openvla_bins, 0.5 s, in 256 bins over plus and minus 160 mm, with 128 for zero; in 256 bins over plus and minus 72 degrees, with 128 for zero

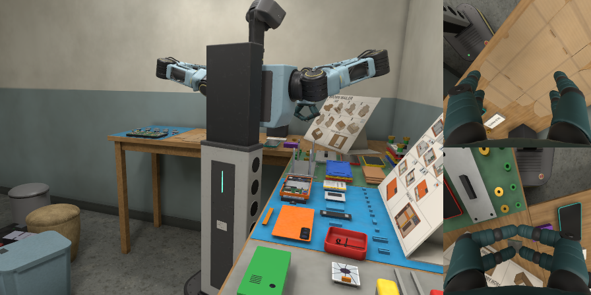R 394 -119 1422, -5 99 15, -82 -13 56, 0, tips 19 -6 108, 19 7 108, -19 10 108, -19 -10 107. L -9 -189 1664, -1 98 21, -42 -19 89, 112, tips 19 66 131, 19 -66 131, -19 -66 131, -19 66 131. Base. Camera 321, 1 -98 -21

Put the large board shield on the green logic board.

157 182 142 123 128 121 0 128 128 128 128 128 128 128 128 128 128 128 128 128 128 128 128 128 128 255 128 128 128 128 128 128 128 128 128 128 128 128 128 128 128
